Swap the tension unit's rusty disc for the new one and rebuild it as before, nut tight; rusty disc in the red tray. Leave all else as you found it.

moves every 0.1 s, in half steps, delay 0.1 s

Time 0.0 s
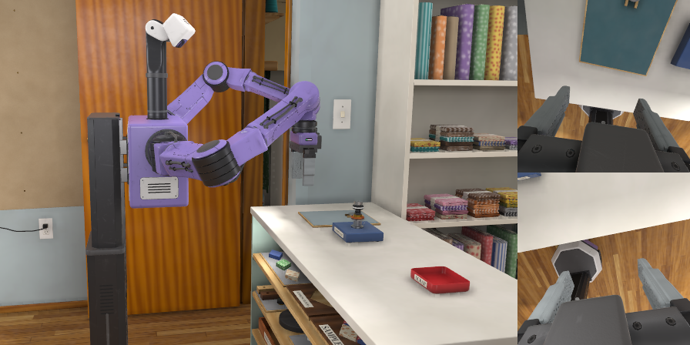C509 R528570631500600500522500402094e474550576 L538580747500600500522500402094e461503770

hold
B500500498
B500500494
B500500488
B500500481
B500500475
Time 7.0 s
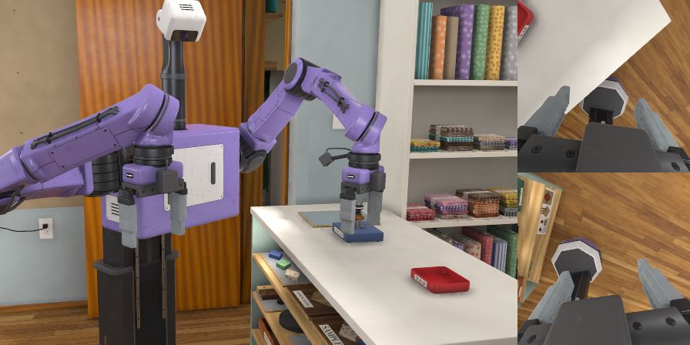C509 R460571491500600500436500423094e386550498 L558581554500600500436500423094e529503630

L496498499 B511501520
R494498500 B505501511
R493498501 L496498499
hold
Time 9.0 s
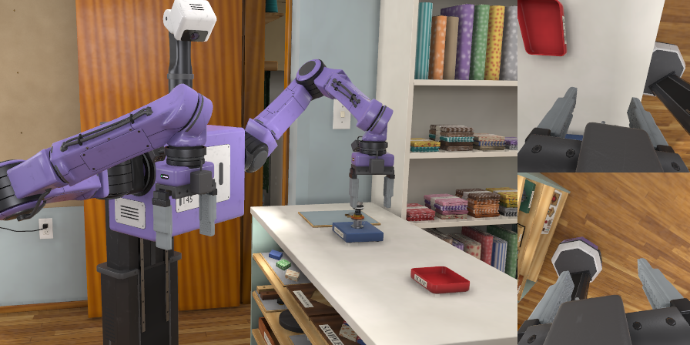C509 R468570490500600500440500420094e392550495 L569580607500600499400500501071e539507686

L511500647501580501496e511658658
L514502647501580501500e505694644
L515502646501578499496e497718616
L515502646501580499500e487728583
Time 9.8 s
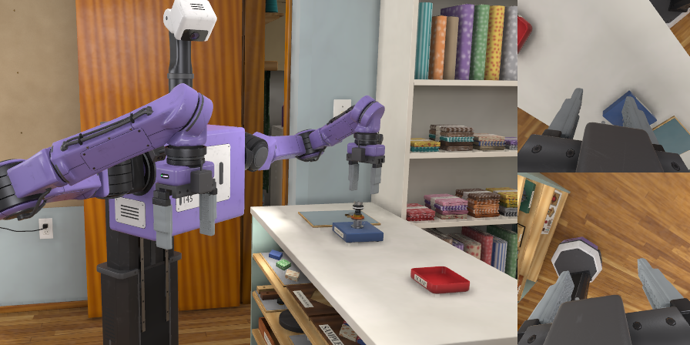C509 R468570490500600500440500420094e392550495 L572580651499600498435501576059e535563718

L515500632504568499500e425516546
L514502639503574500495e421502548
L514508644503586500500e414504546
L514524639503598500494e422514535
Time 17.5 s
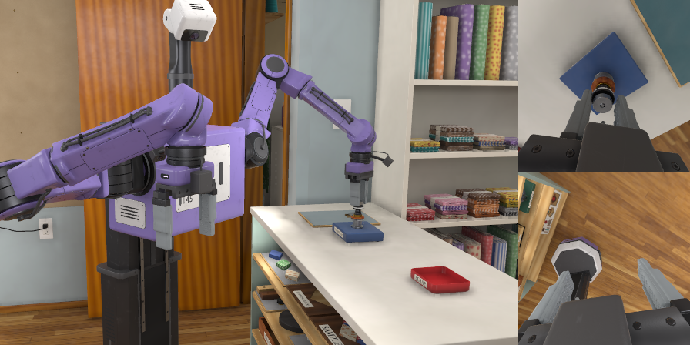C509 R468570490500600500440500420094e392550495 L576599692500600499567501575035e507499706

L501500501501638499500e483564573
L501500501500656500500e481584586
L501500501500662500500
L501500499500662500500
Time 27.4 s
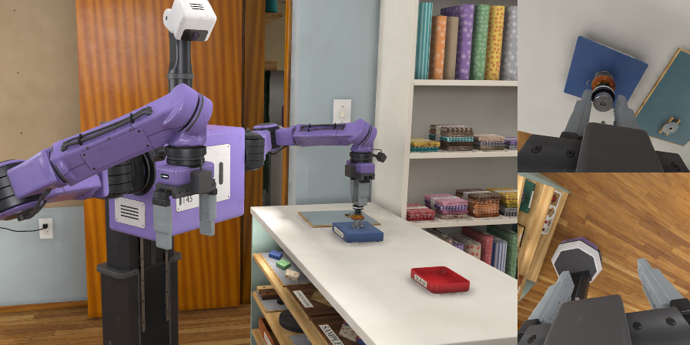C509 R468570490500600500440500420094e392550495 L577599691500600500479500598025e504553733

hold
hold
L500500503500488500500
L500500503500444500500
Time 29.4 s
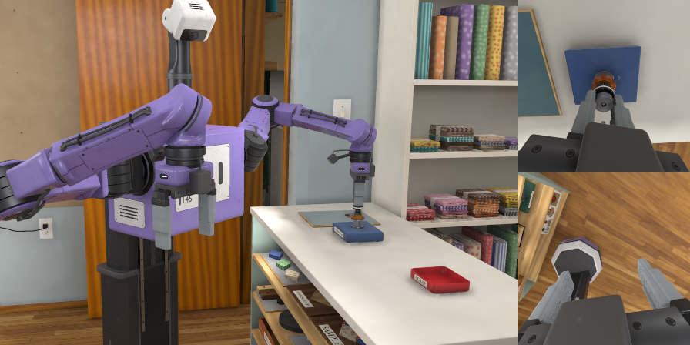C509 R468570490500600500440500420094e392550495 L576599691500600500516500401025e503528728

L506498503501342499500
L506498503501342499500
L504498504503342500500
L504500504503344500500
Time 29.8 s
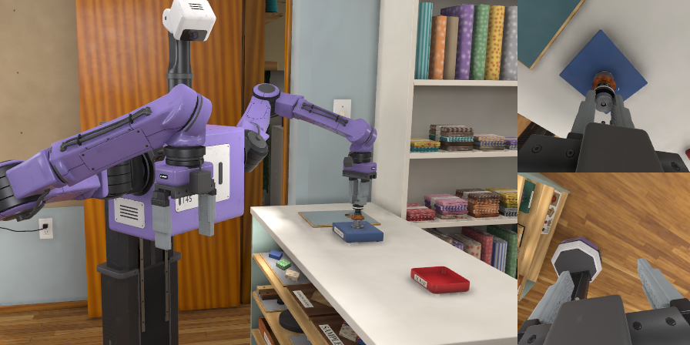C509 R468570490500600500440500420094e392550495 L576599691500600500585500447025e503518724

L504500504503344500500
L504500504503344500500
L503500506503356500500
L503500506503398500500
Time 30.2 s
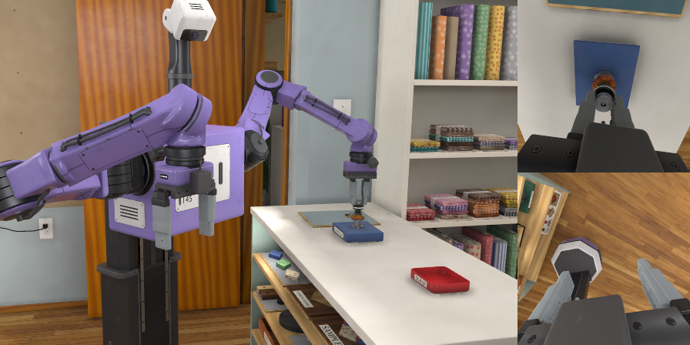C509 R468570490500600500440500420094e392550495 L576599691500600500596500528025e505508716

hold
hold
L501500504500494500500
hold
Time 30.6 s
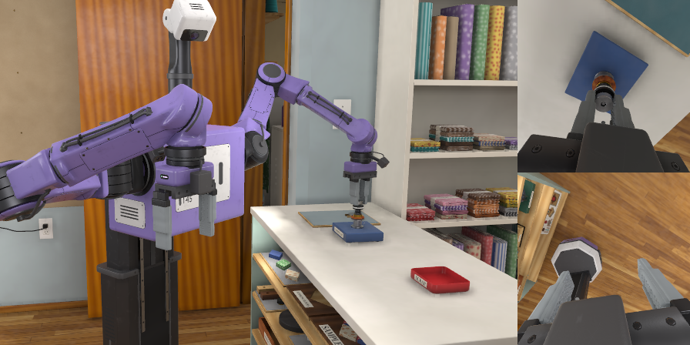C509 R468570490500600500440500420094e392550495 L577599691500600500586500550025e506505713

hold
L501500501500500500500
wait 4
L500500500500500500500
hold
hold
hold
L500500500500500500510
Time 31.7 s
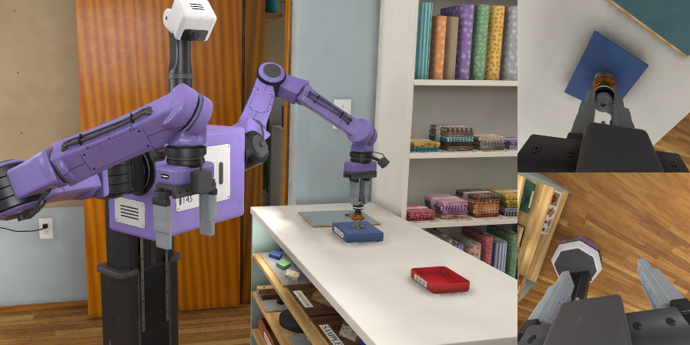C509 R468570490500600500440500420094e392550495 L577599691500600500586500551025e506504712

L500500500500500500509
hold
hold
L501500501500518500500
L500500503500560500500
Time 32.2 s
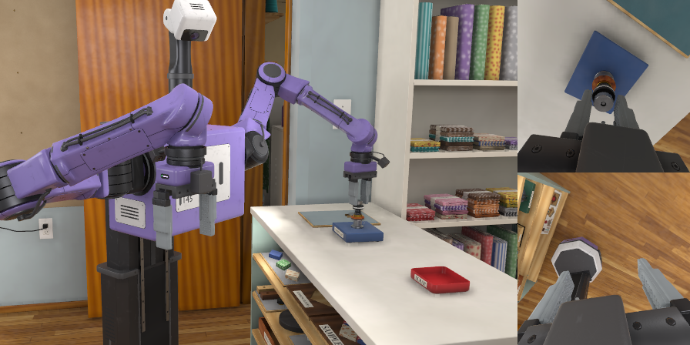C509 R468570490500600500440500420094e392550495 L577599691500600500586500551034e506505713

L500500506500604500500
L499500504500634500500
L500500503500646500500
L501500501500650500500
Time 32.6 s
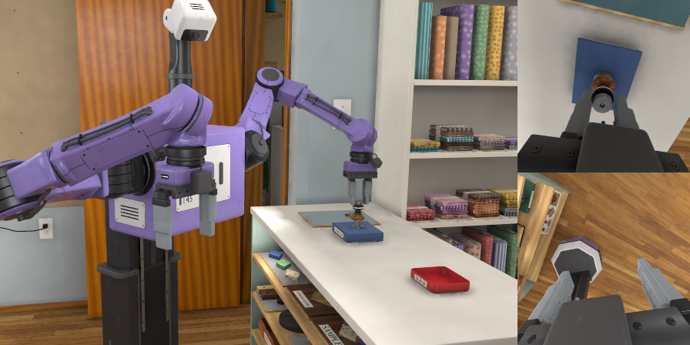C509 R468570490500600500440500420094e392550495 L577599692500600500600500491034e504512719

L500500500500652500500
L501500499500652500500
L500500500501652501500
L500500500501650501500
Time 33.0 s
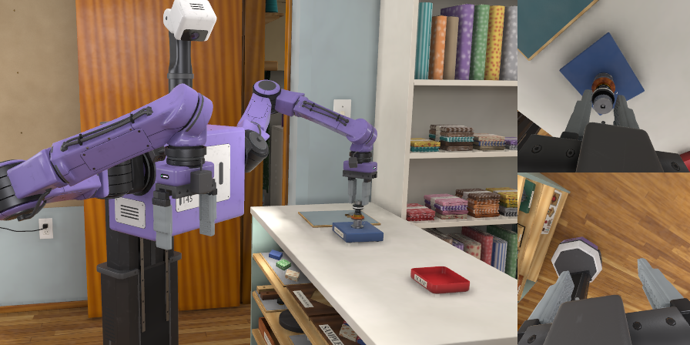C509 R468570490500600500440500420094e392550495 L577599692500600500569500427034e503522725

L500500500501650501500
L500500500499650501500
L500500500500652500500
L500500500500652500500
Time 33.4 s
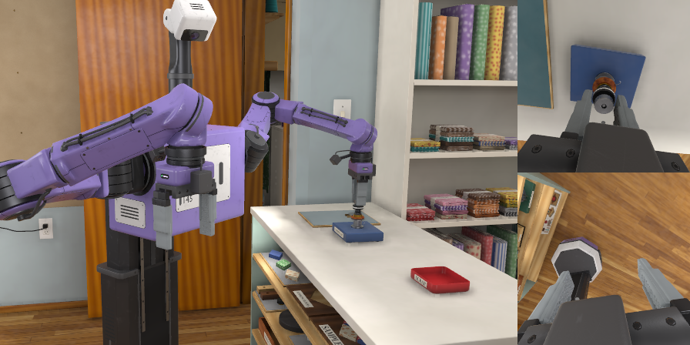C509 R468570490500600500440500420094e392550495 L577599692500600500494500400034e503530729

L500500500501652501500
L500500500501652501500
L500500500501652501500
L500500500500650500500
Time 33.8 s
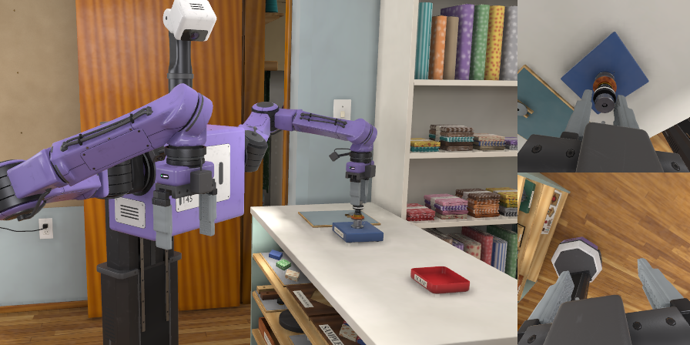C509 R468570490500600500440500420094e392550495 L577599692500600500423500436034e503538731

L500500500500650500500
L500500500499650501500
L500500500500652500500
L500500500500652500500
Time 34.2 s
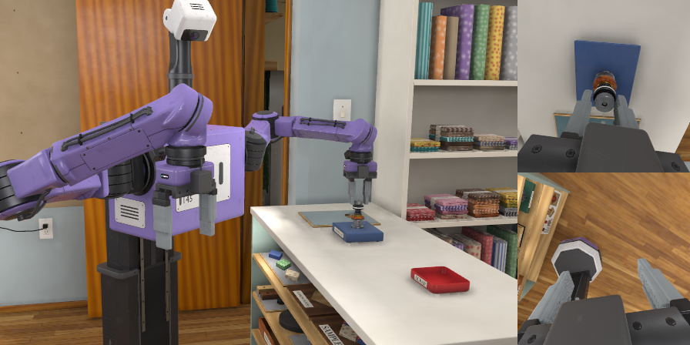C509 R468570490500600500440500420094e392550495 L577599692500600500401500513034e503545733

L500500500500652500500
L500500500501652501500
L500500500501642501500
L500500500500618500500
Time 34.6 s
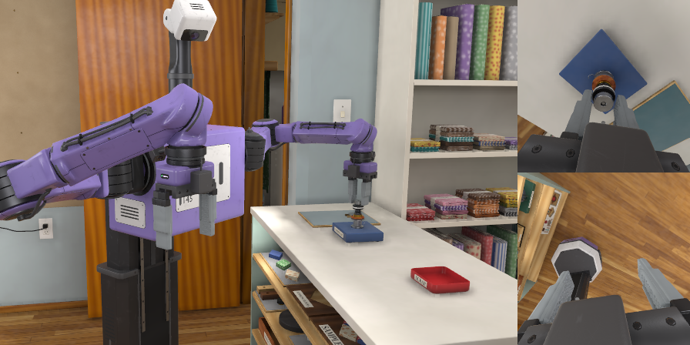C509 R468570490500600500440500420094e392550495 L577599692500600500442500581034e504551733

L500498500500586500485
L499498499500550500500
hold
hold
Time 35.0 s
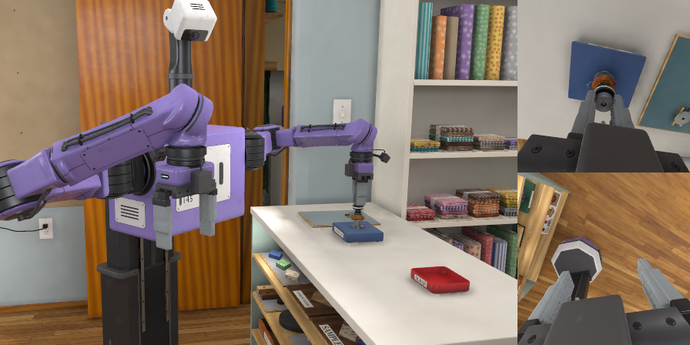C509 R468570490500600500440500420094e392550495 L577599691500600500484500599025e505554733

L499498501500484500500
L499498501500438500492
L499498501500394500500
L499498501500362500500
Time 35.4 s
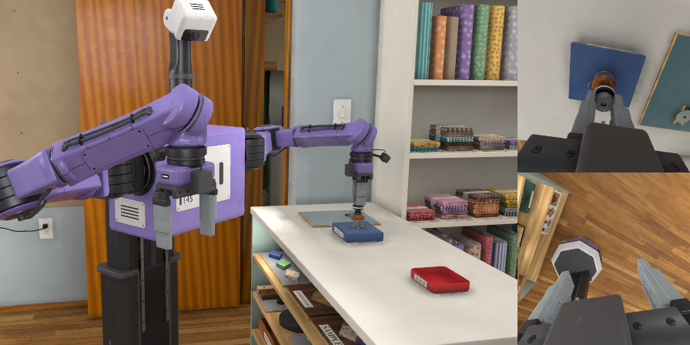C509 R468570490500600500440500420094e392550495 L577599692500600500471500596024e504552733

L499498501500348500500
L500498500500344500500
L500498500501342499500
L500498500501342499500
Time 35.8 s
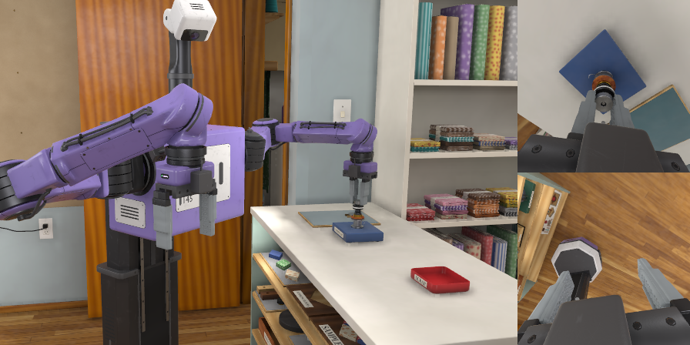C509 R468570490500600500440500420094e392550495 L577599692500600500407500536024e504546733

L500498500501342499500
L503498500500344500500
L503498500500344500500
L503498500501344499500
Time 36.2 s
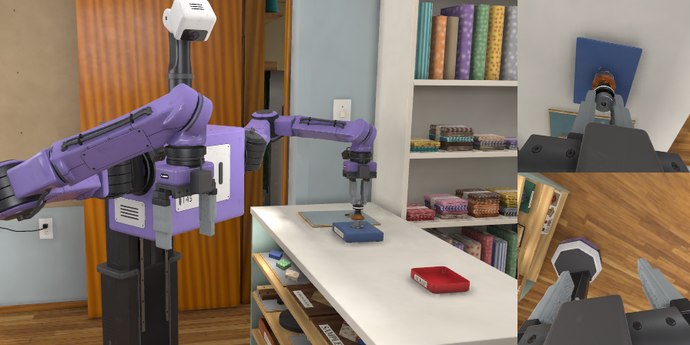C509 R468570490500600500440500420094e392550495 L576599692500600500411500454024e503539732

L503498500501342499500
L504498501501342499500
L504498501501342499500
L504498501501342499500
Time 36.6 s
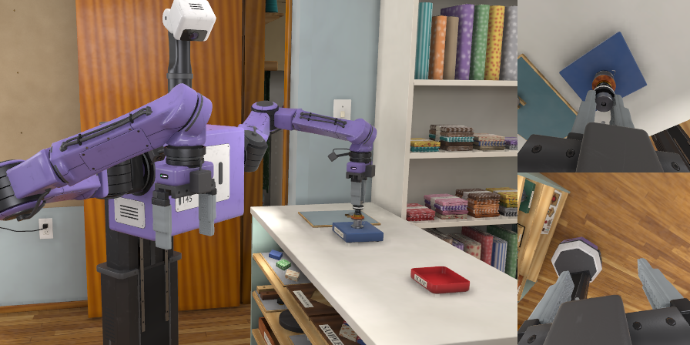C509 R468570490500600500440500420094e392550495 L576599692499600500466500406024e503531730

L506498503501342499500
L506498503501344499500
L506498503501344499500
L506498503501344499500
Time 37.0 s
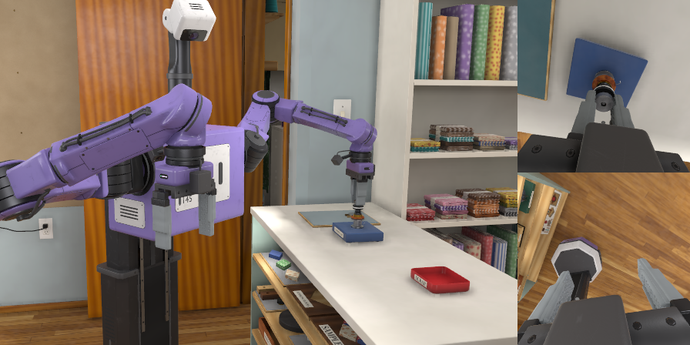C509 R468570490500600500440500420094e392550495 L576599691499600500548500412024e503523726

L504498504501342499500
L506498506503342500500
L504498504503342500500
L503498506503342500500
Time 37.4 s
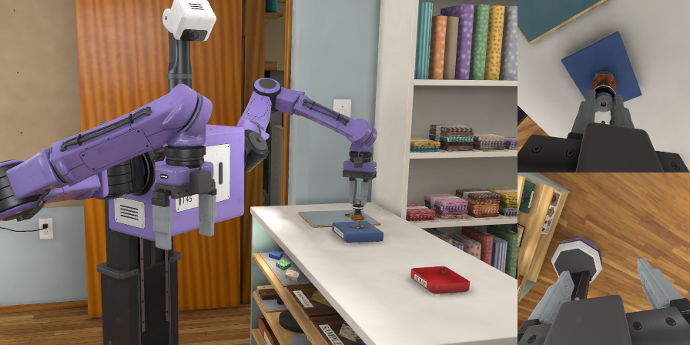C509 R468570490500600500440500420094e392550495 L576599691500600499598500478024e504513720

L503498506503360500500
L503498506503404500500e509460463
hold
hold
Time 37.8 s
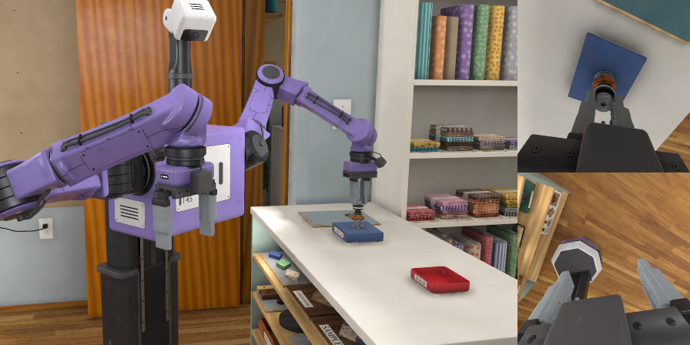C509 R468570490500600500440500420094e392550495 L577599691500600500589500546024e506505713

hold
hold
L500500500500500500500
hold
hold
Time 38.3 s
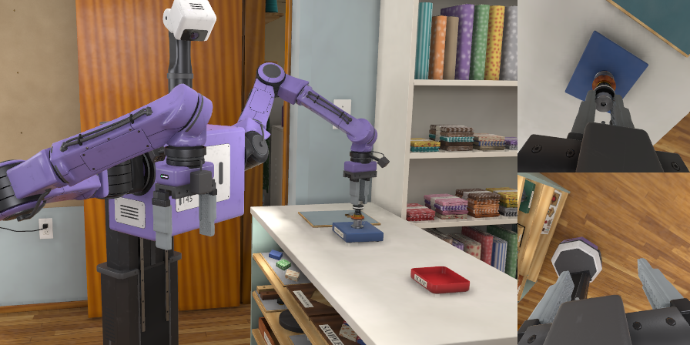C509 R468570490500600500440500420094e392550495 L577599691500600500586500550024e506505713

hold
L500500500500500500510
hold
hold
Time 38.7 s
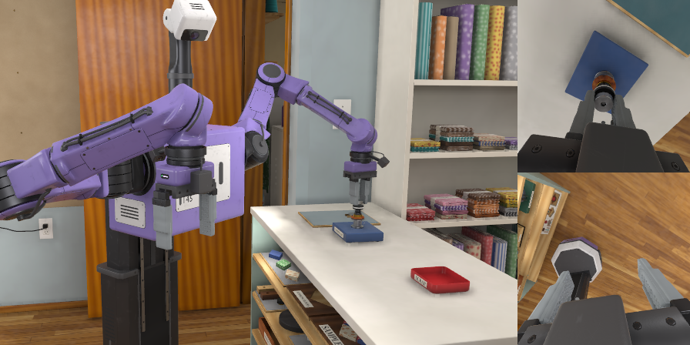C509 R468570490500600500440500420094e392550495 L577599691500600500586500550034e506505713

L500500503500528500500
L500500506500574500500
L500500506500614500500
L500500506500638500500
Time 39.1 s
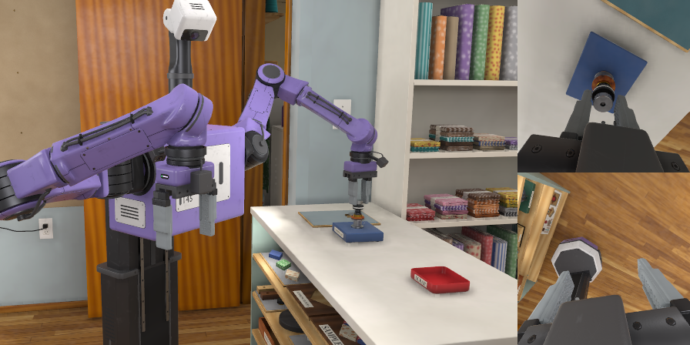C509 R468570490500600500440500420094e392550495 L577599691500600500595500532034e505508716

L500500503500648500500
L500500500500650500500
L501498499500652500500
L500500500501652501500
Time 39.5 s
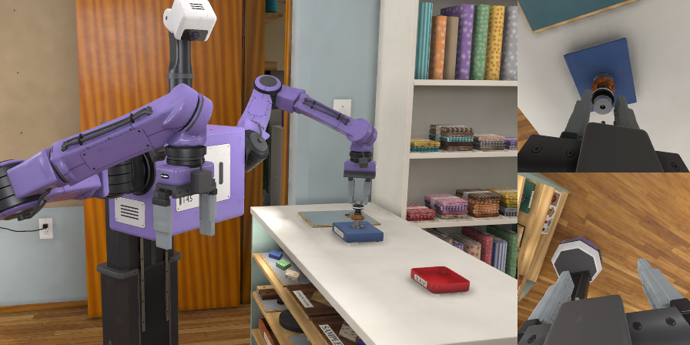C509 R468570490500600500440500420094e392550495 L577598692500600500585500447034e503518723

L500500500500652500500
L500500500500650500500
L500500500500650500500
L500500500501652501500
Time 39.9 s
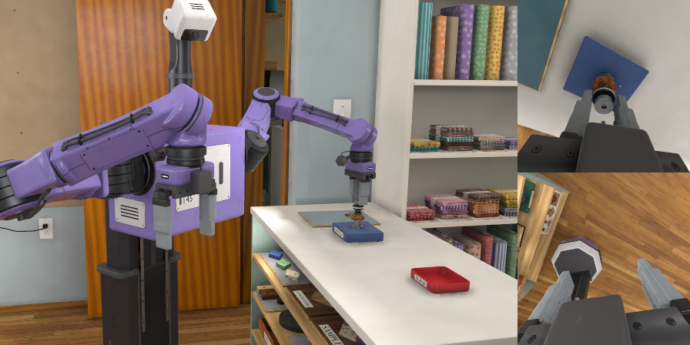C509 R468570490500600500440500420094e392550495 L577598692500600500519500402034e503527728

L500500500501652501500
L501500499501652501500
L500500500500650500500
L500500500500650500500
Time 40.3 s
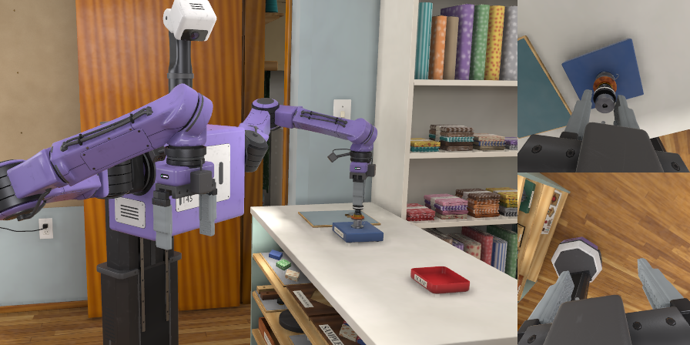C509 R468570490500600500440500420094e392550495 L577598692500600501449500414034e503535731

L500500500500650500500
L500500500500652500500
L499500499501652501500
L500500500501652501500
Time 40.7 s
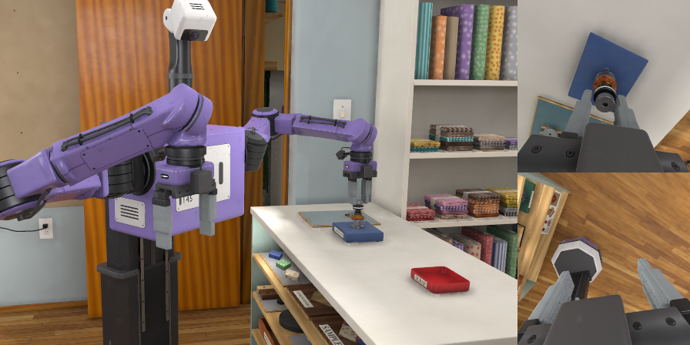C509 R468570490500600500440500420094e392550495 L577599692500600500402500478034e503542732

L500500500501652501500
L500500500499652501500
L500500500499652501500
L500500500499650501500
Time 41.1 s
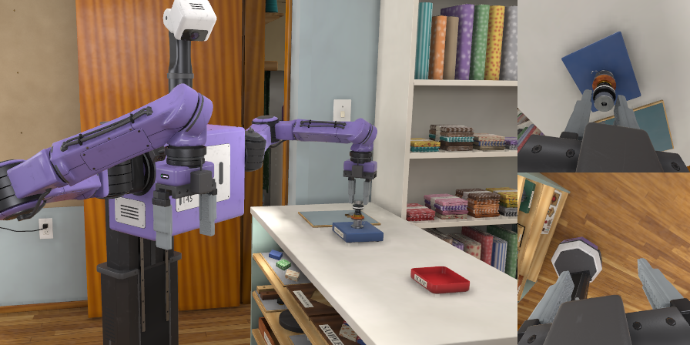C509 R468570490500600500440500420094e392550495 L577599692500600500418500557034e504549733

L500500500500634500500
L500500500500610500484
L500500500500574500500
hold
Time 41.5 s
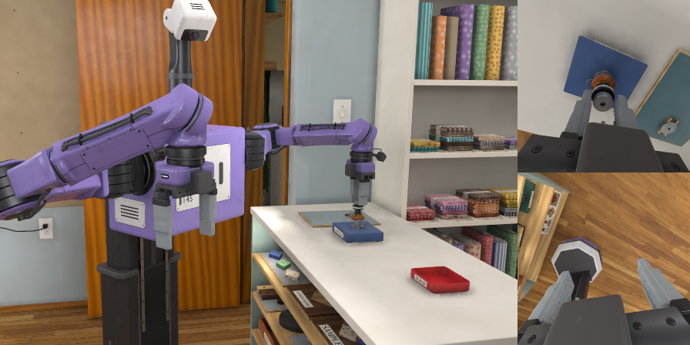C509 R468570490500600500440500420094e392550495 L577599691500600500474500597025e505553733

L500498503500518500500
hold
L500498503500472500500
L500498503501424499490
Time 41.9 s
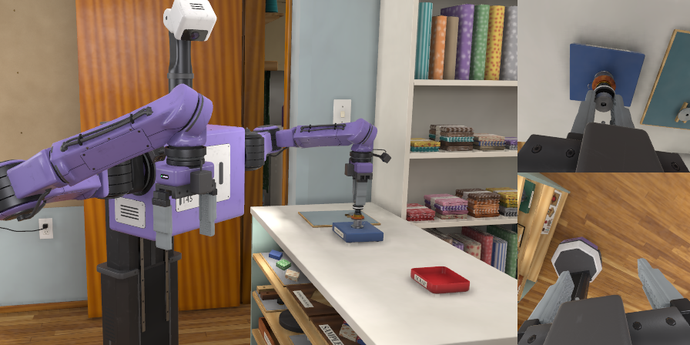C509 R468570490500600500440500420094e392550495 L577599691500600500485500599025e505554733

L500498503501380499500
L499498501501354499500
L499498501500344500500
L499496501500342500500
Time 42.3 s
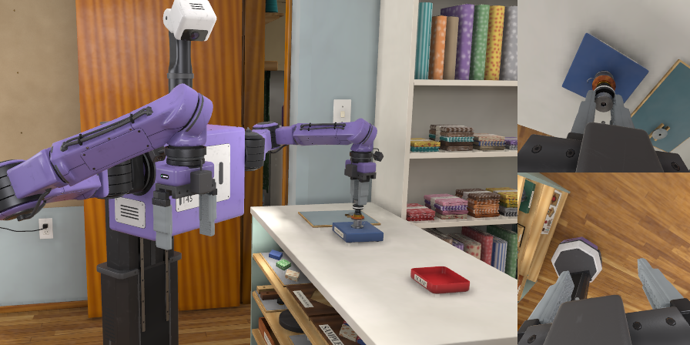C509 R468570490500600500440500420094e392550495 L577599692500600500426500567025e504549733

L500496500500342500500
L500496500501342499500
L501496501501342499500
L503496500501342499500
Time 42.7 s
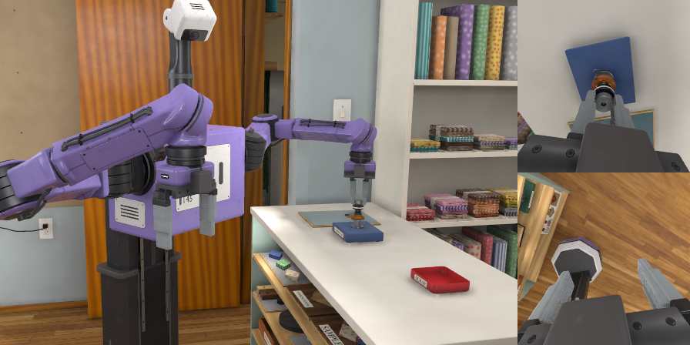C509 R468570490500600500440500420094e392550495 L576598692500600500400500498025e503542732

L503496500500344500500
L503494500501344499500
L504494501501344499500
L504494501501342499500
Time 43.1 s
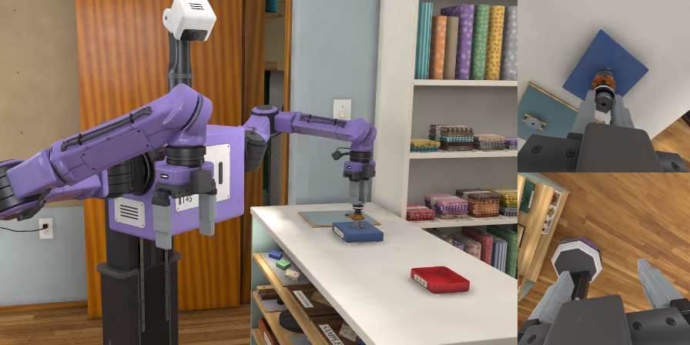C509 R468570490500600500440500420094e392550495 L576598692500600500435500424025e503535731

L504494501501342499500
L506494503501342499500
L506494503501342499500
L506492503501342499500
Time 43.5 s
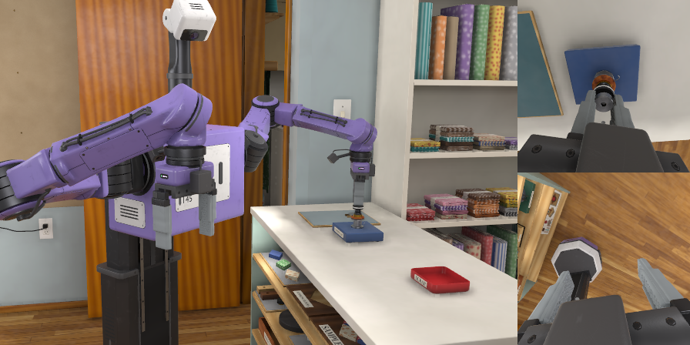C509 R468570490500600500440500420094e392550495 L576598691499600500525500403025e503527728

L506492503503342497500
L504492504503342497500
L504492504504342499500e503438463
L504492504503342500500e503452469
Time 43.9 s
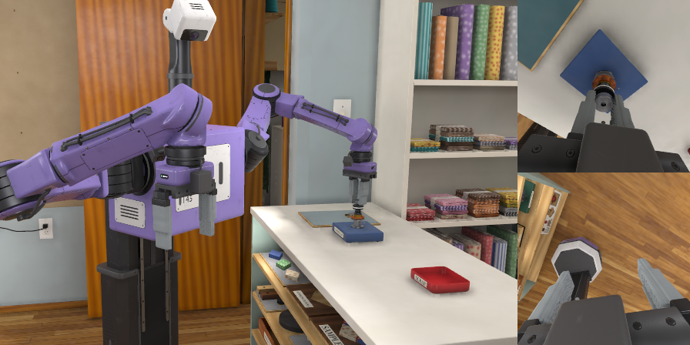C509 R468570490500600500440500420094e392550495 L576598691499600499584500445025e503517723

L503492506503344500500e504452467
L503492506501344499500e504444459
L503494506501372499500e506448460
L501498504501418499500
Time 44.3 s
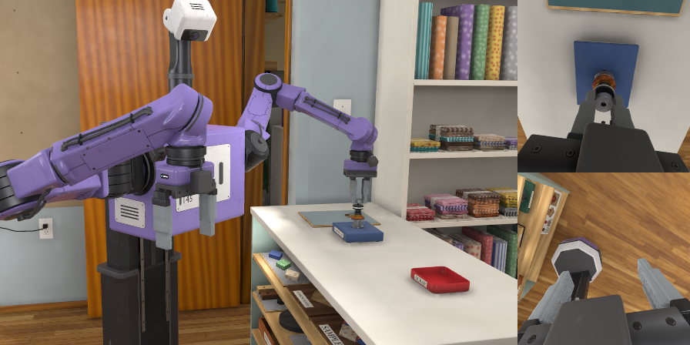C509 R468570490500600500440500420094e392550495 L577598691500600499594501535025e504509717

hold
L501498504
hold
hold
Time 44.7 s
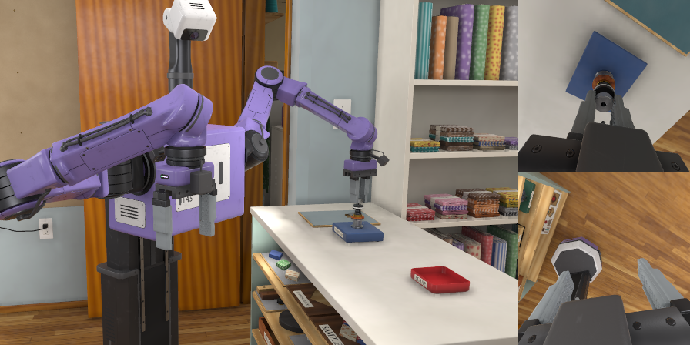C509 R468570490500600500440500420094e392550495 L577597691500600500587500550025e504507716

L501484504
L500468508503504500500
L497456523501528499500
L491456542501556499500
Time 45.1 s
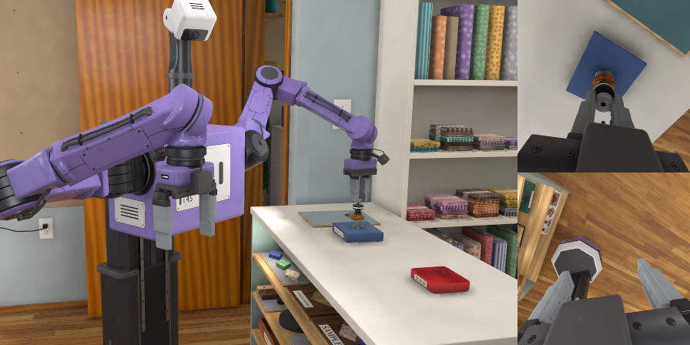C509 R468570490500600500440500420094e392550495 L577595692500600500587500550025e503506715

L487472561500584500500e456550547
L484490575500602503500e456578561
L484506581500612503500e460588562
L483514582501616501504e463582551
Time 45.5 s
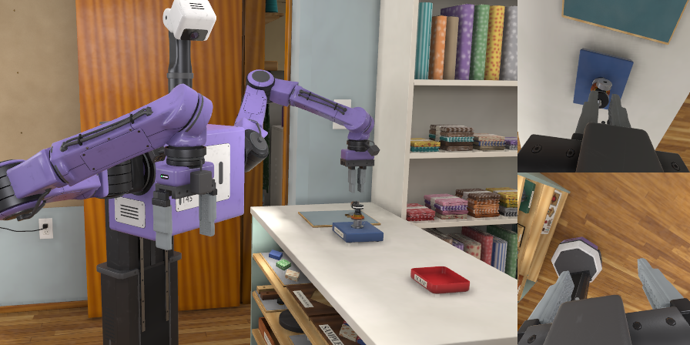C509 R468570490500600500440500420094e392550495 L575590701500600500600500508015e496516723

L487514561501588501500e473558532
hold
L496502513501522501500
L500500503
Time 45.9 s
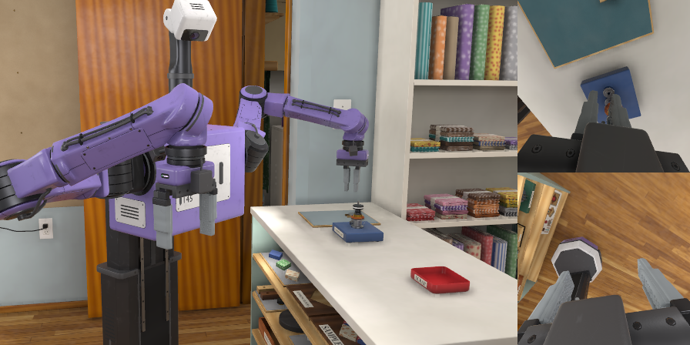C509 R468570490500600500440500420094e392550495 L573592710500600500593500464019e492523728

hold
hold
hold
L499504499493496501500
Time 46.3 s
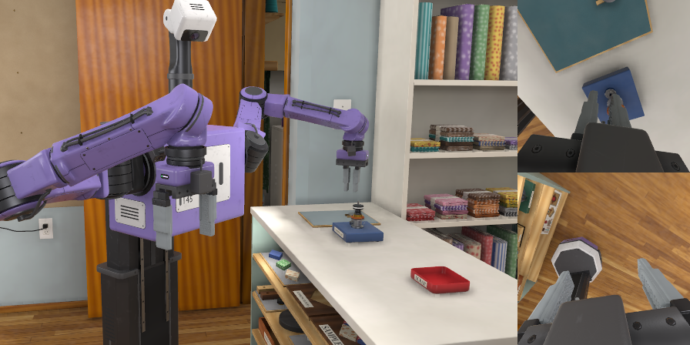C509 R468570490500600500440500420094e392550495 L573592710500600501593501462019e493523728

L500508497484492504503
L501518493472486508500
L503524492459480513504
L501532490449476514500
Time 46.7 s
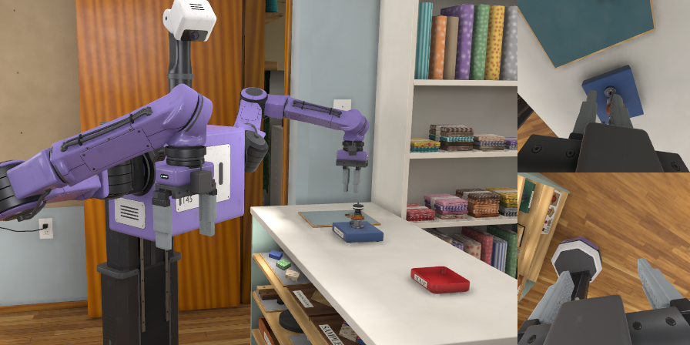C509 R468570490500600500440500420094e392550495 L573594710497600491594500467026e494525728

L501534490442472515503
L503536489438470514500
L503538489435468511503
L503538486433468510500
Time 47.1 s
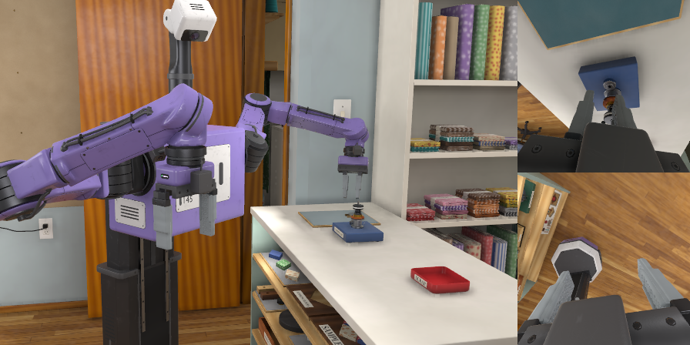C509 R468570490500600500440500420094e392550495 L573599708492592461598500481032e496531731

L503538489432468505503
L501538487432468503500
L503538489435468500503e490570516
L503536489438470497500e487568513
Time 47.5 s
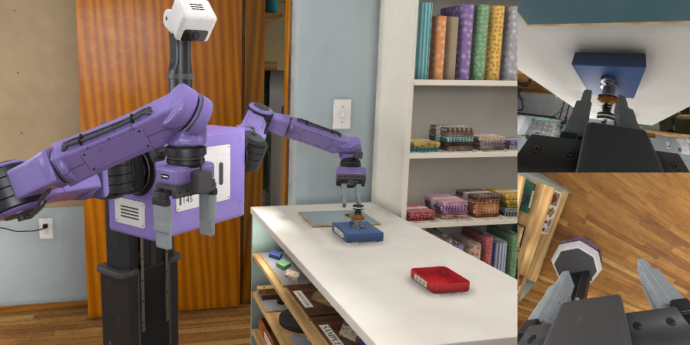C509 R468570490500600500440500420094e392550495 L574605706499571429600500499038e496540733

L503534489442472496500
L501528490453478496500
L501520493465482496500
L501512496
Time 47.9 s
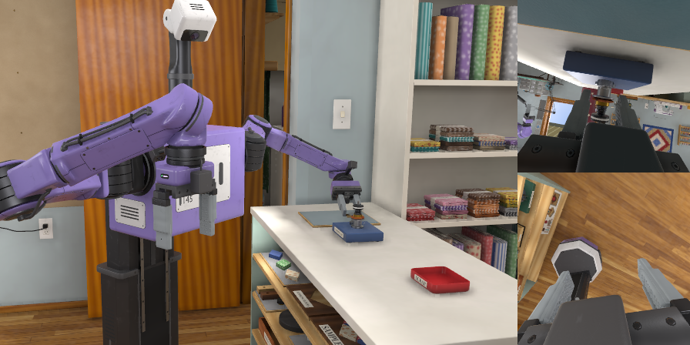C509 R468570490500600500440500420094e392550495 L574611704513545411599500514038e494549734

hold
hold
hold
hold
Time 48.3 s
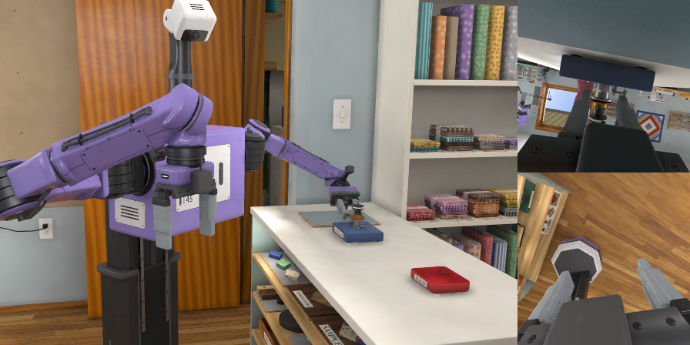C509 R468570490500600500440500420094e392550495 L574612704515541410599500517038e494551734

L500504492
L501506484
L503510477
L503512475
L504512473
